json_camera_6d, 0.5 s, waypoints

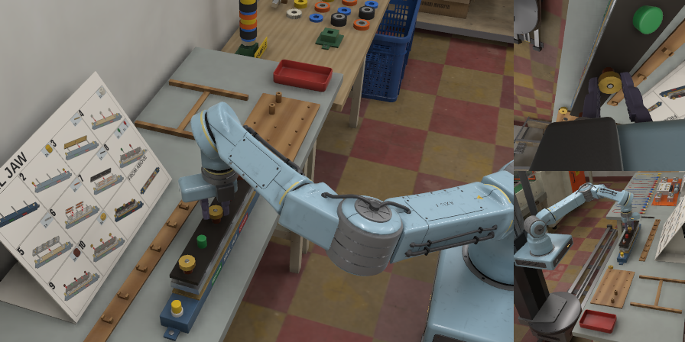R -67 74 1269, 0 75 66, -96 19 -21, 27. Base. Camera 1003, 0 -75 -66
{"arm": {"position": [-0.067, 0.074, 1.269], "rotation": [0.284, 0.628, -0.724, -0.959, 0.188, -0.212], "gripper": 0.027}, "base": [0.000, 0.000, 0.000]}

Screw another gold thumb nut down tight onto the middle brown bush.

{"arm": {"position": [-0.072, 0.067, 1.279], "rotation": [0.871, 0.319, -0.373, -0.491, 0.575, -0.654], "gripper": 0.042}, "base": [0.000, 0.000, 0.000]}
